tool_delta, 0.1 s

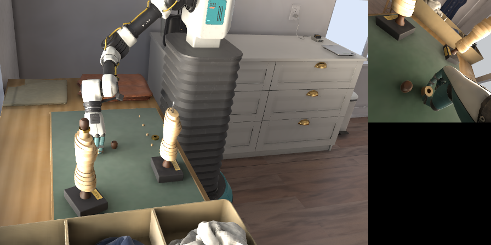R -231 794 1204, 1 100 1, 30 0 -95, 11, tips 15 27 124, 16 62 125, 6 44 70, -10 40 61, -21 39 55. Base. Camera 822, 5 47 88, 99 -11 0

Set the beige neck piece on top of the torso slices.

R500500495500500500489t501511497i501490497m500500497r500500497l500500498 B500500500
